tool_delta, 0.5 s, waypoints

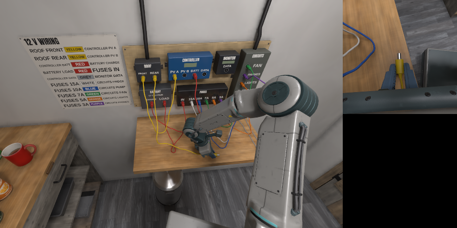R 207 679 433, 53 85 -4, -6 -1 -100, 16. Base. Head 15 43. Camera 1577, 0 68 73, 100 0 0

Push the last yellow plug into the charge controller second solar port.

R501499498500500500484 B500500500
